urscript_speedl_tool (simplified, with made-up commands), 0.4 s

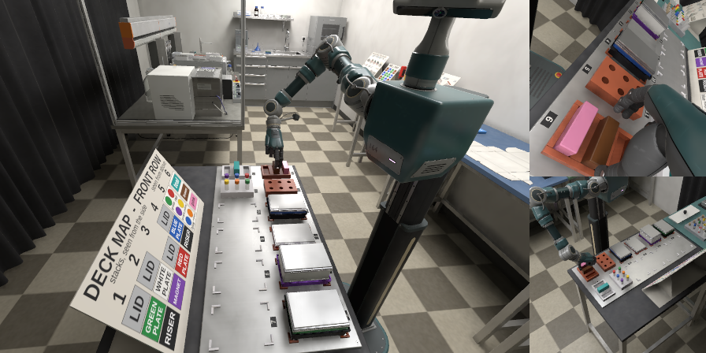R 80 543 962, -1 100 0, 11 1 -99, 73, tips 15 4 124, 24 92 125, 6 91 125, -10 42 56, -22 42 51. Base. Camera 613, 3 55 84, 100 -5 0

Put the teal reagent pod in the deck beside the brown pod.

speedl(in_tool([-0.138, -0.001, -0.087, -0.02, 0.01, 0.00]), a=5)
rq_move(45)
set_thumb([0.000, -0.005, 0.000])
set_index([0.000, 0.000, 0.000])
set_middle([0.000, 0.000, 0.000])
set_ring([0.000, -0.005, 0.017])
set_little([-0.001, -0.004, 0.011])
set_base([0.000, 0.000, 0.000])
